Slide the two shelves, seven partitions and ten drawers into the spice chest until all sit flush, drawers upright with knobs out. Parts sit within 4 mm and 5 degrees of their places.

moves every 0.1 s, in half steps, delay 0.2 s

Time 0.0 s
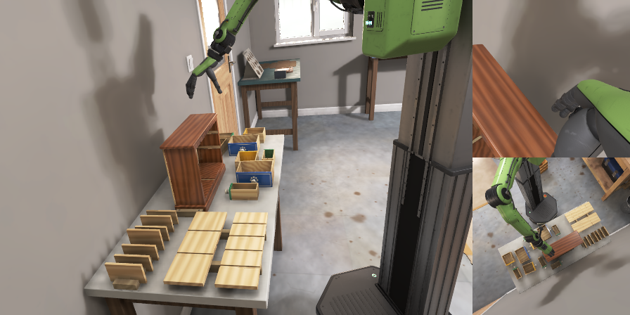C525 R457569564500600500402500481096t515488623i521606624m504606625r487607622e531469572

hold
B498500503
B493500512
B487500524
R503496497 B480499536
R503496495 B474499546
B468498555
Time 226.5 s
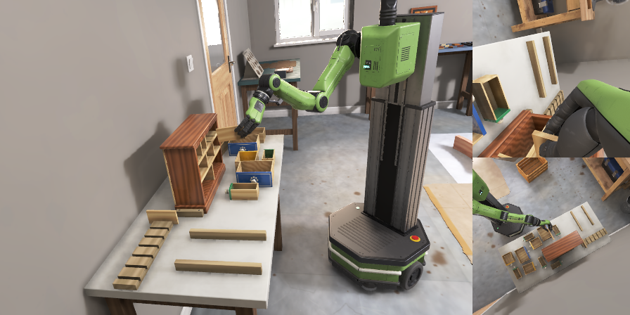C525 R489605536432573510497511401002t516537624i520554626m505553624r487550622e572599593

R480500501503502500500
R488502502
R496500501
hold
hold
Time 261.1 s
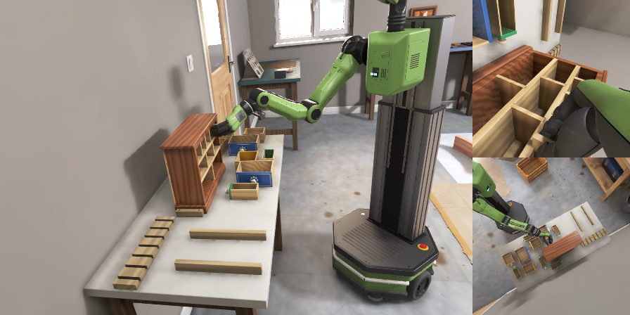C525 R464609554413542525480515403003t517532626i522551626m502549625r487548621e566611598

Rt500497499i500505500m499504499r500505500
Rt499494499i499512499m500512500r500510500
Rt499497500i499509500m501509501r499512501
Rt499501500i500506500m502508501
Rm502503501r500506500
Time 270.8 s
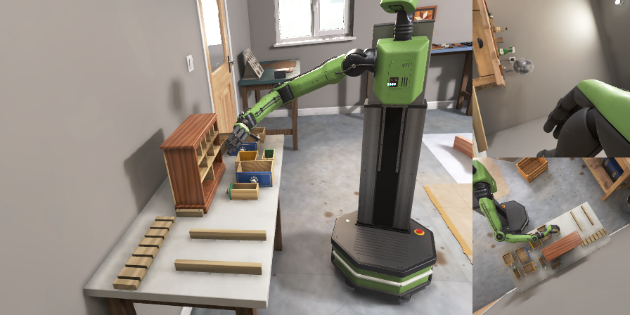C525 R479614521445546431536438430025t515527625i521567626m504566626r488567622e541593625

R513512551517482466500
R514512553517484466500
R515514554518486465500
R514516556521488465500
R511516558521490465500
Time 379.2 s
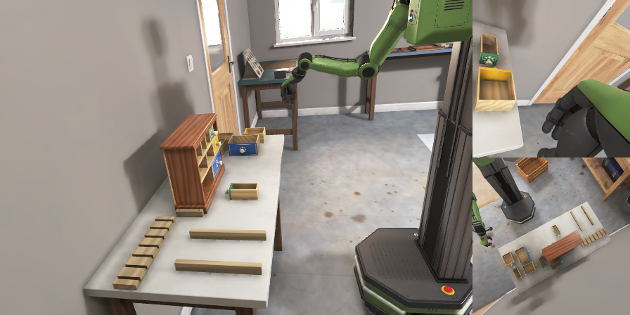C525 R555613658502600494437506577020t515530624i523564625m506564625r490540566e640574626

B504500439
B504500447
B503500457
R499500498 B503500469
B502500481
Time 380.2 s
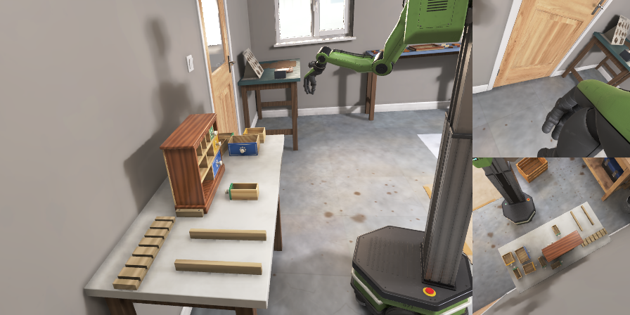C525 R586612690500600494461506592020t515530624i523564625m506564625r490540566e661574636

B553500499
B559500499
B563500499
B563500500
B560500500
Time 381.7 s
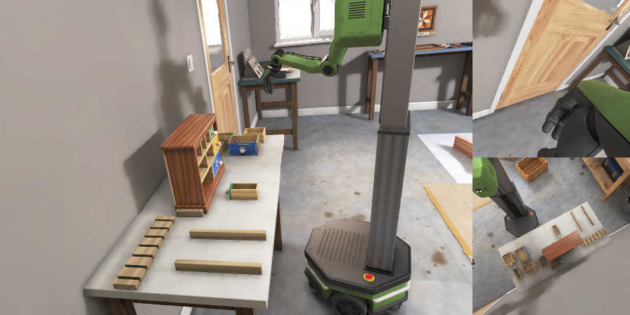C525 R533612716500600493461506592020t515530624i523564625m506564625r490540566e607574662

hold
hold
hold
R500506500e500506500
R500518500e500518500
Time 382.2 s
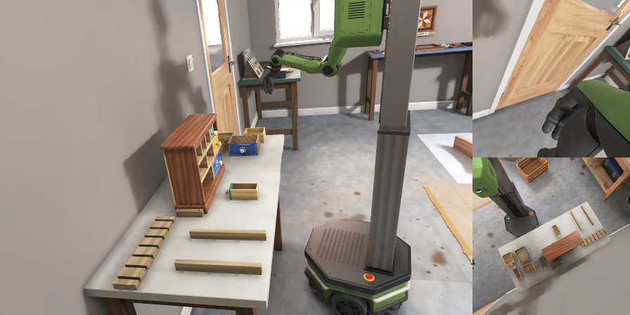C525 R532613716500600493461506592020t515530624i523564625m506564625r490540566e607574662

R500532500e500532500
R500542500e500540500
R499552498e500544497
R499550498e499544498
R499546498e500544500
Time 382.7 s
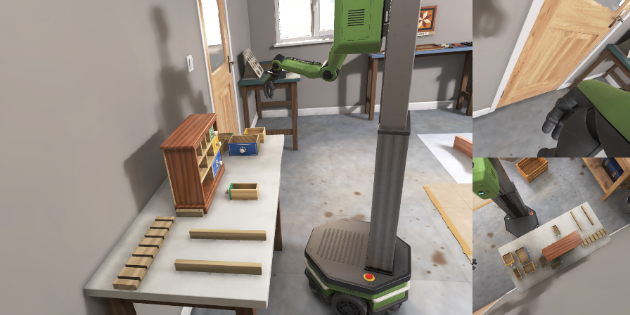C525 R532621716501600493461506592020t515530624i523564625m506564625r490540566e607580662

R500546500e500544500
R500544500e500544500
R500542500e500544500
R500544500e500544500
R499544498e500544500
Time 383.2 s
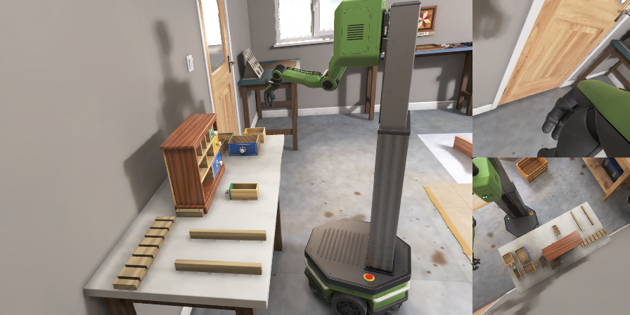C525 R532634716500600493461506592020t515530624i523564625m506564625r490540566e607593662

R499544498e500544500
R499542498e500542500
R500542500e500542500
R500538500e500542500
R500530500e500542503
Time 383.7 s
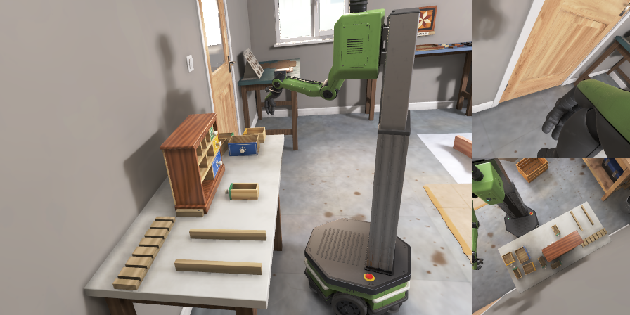C525 R532646716500600493461506592020t515530624i523564625m506564625r490540566e607605662

R500518500e498526501
hold
R500500500
hold
hold
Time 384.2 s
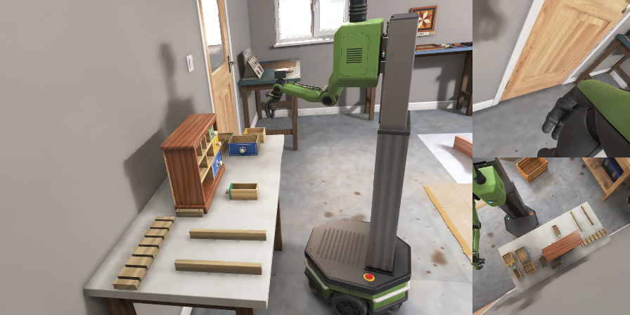C525 R532651716500600494461506592020t515530624i523564625m506564625r490540566e607613662

R483502488497494500500t500498500i500502500m500502500
R466502476496488498500
R452500466496482498500
R447498460496478498500
R444496455496478498500
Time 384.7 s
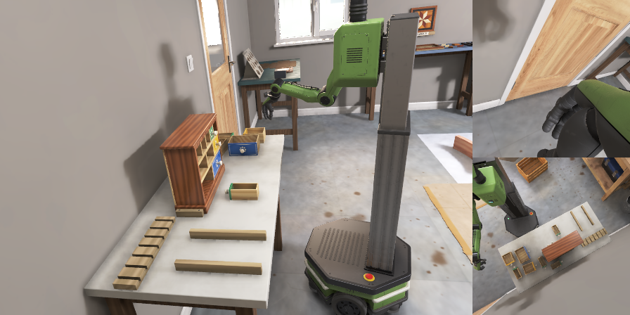C525 R527651713502600492455508589023t515528624i523566625m506565625r490540566e603613661

R442494457496478498500
R442492454496476498500
R444490453497476500500
R444488453497478500500
R447488453497478500500
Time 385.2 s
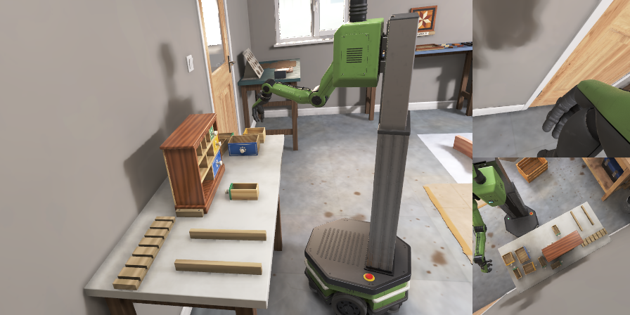C525 R512650701506599488437513577023t515528624i523566625m506566625r490540566e591611655

R447486453498476501500
R448484452498476501500
R449482449498476501500
R449478449498476501500
R450478450500476500500
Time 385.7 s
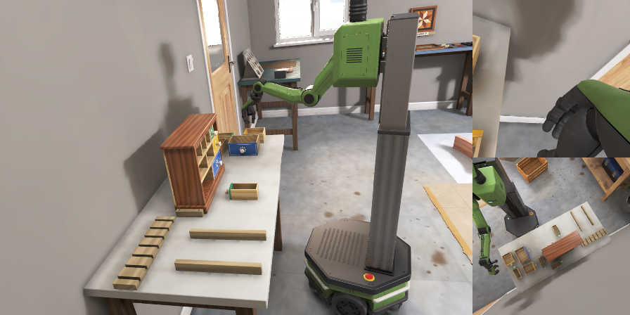C525 R498646689508599488422514561023t515528624i523566625m506566625r490540566e580608650

R453478451501476502500
R453476448500476503500
R455474447501476502500
R457472447503476503500
R457472447503476503500
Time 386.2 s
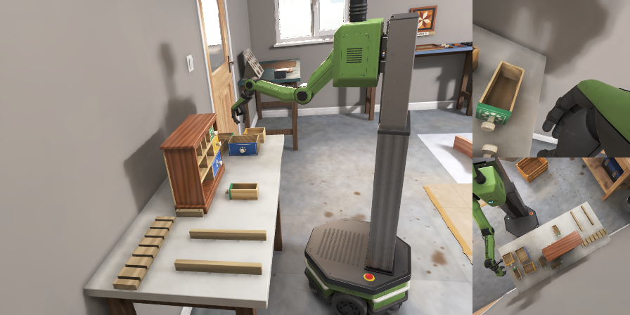C525 R485640675510599491410513542023t515528624i523566625m506566625r490540566e570602644

R459472446503476503500
R461474449503478503500
R470490453503480503500
R476508460503484503500
R488522476501490502500
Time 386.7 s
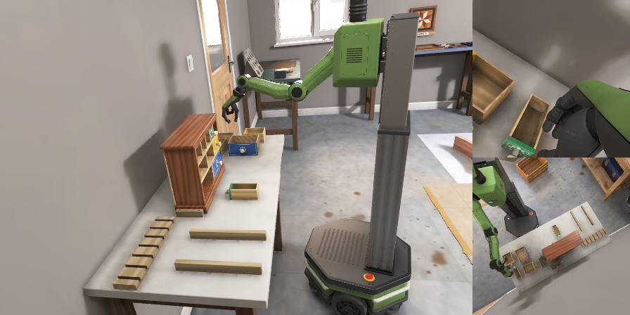C525 R474633662509600495403509522023t515528624i523566625m506566625r490540566e562596638

R498526488
R502518496
hold
R500500500
hold
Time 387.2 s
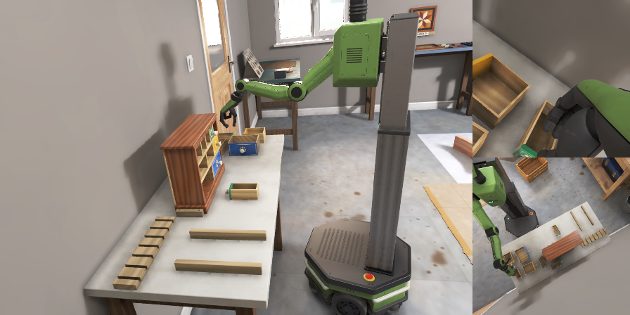C525 R472637657508600497402509516023t515528624i523566625m506566625r490540566e561596635

hold
hold
R501500502
hold
R501500502
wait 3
R500514503500500500500
R500528503
R500540503
R498544501500500500500
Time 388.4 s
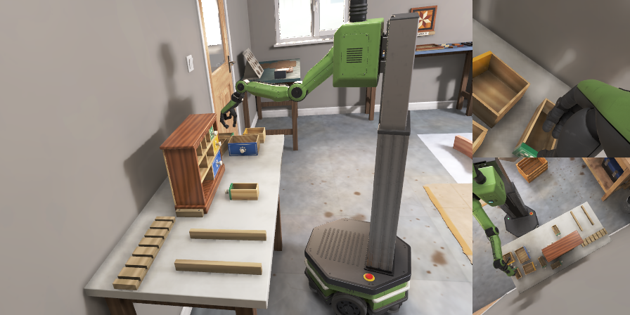C525 R472639658508600497402509516023t515528624i523566625m506566625r490540566e561596635

R500544500
R500538500501500502500
R500530500
R500522500
R500510500500500500500
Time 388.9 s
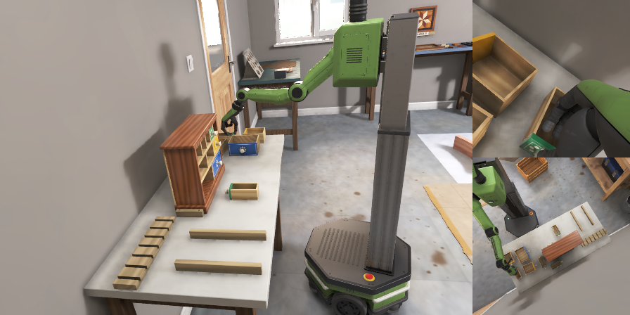C525 R472650658508600498402509516023t515528624i523566625m506566625r490540566e561597636

R500502500
hold
R500502500
Rt500505500i500496500m500496500
Ri500495500m500495500
Rt500506500
Rt500506500i500495500m500495500
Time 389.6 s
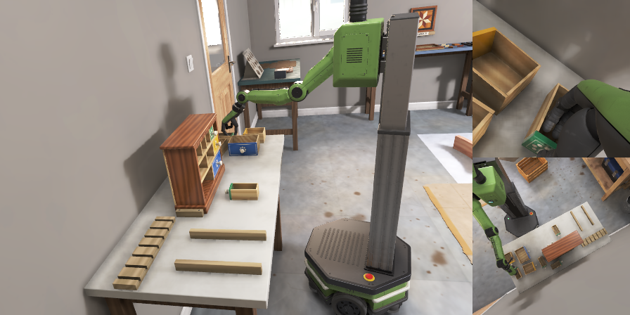C525 R472652658508600498402509516023t515528624i523566625m506565625r490540566e561596636

Rt500506500i500495500m500495500
Rt500507499i500495500m500495500
Rt500508499i500495500m500495500
Rt500509499i500499500m500500499
hold
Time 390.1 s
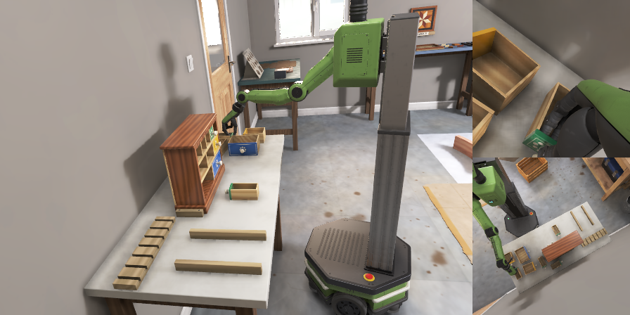C525 R472652659508600498402509516012t515531625i523558626m506558626r490540566e561596636

Rt501505498i500497499m500497499
Rt501513495i498491497m500491497r500500498
Rt502521491i497486495m499486495r500500497
Rt503524490i497487495m499488494
Rr500500497
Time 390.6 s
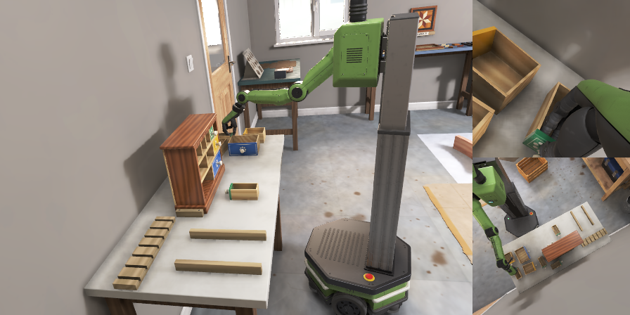C525 R472652659508600498402509516004t515537625i524556626m506556625r490540566e561597636

Rr500500497
Rt503524490
Rr500500497
Rt504524490
hold
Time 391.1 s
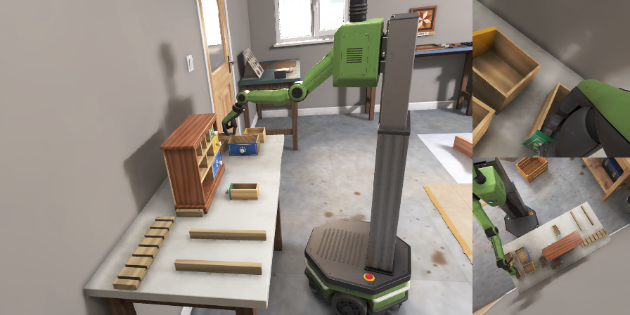C525 R472652658508600498402508516003t515537624i523554625m506555625r490540561e561597636

Rt505524490
hold
hold
Rt504524490
hold
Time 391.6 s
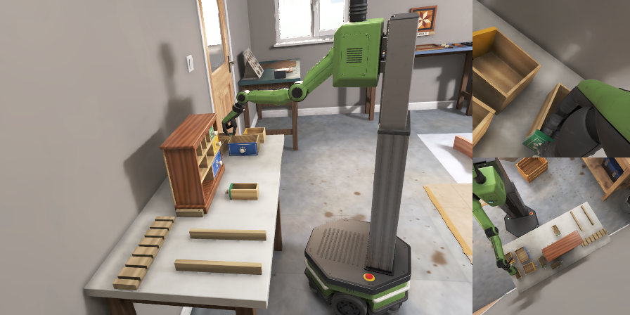C525 R472652658508600498402508516003t515537624i523555625m506555625r490540559e561597636

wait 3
R500496500
R500482500e498482501
R500466500e498464501
R500452500e500456500
R503450500e500458500
R500454500e500456500
R500468500e498458501
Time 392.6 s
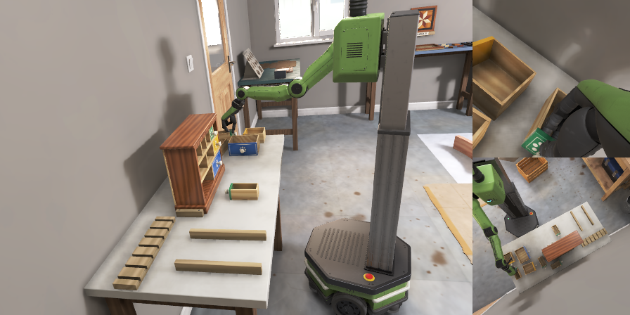C525 R472646658508600498402509516002t516538624i523555626m506555625r490540559e561591636

R500484500e498474501
Re500494500
hold
hold
hold
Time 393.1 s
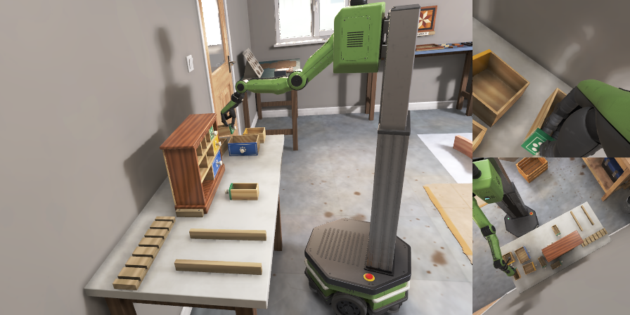C525 R472639658508600498402509516002t516538624i523555626m506555625r490540559e561582636

R508492519500506500500
R517484540500514500500
R529476561499520498500
R537468575499526498500
R546460583497530500500
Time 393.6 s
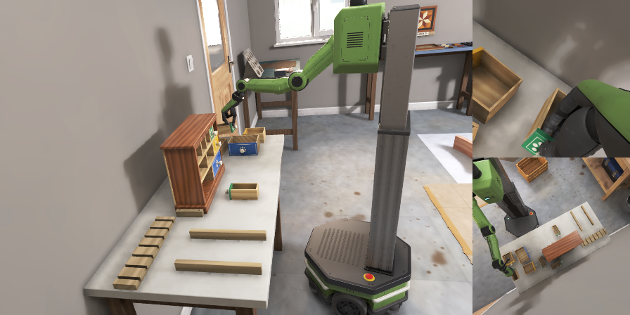C525 R474637662508600497403509521002t516538624i523555626m506555625r490540559e563584637

R554456587500534500500
R560450585500534500500
R565448581500534500500
R567444577501534502500
R573442572503536503500
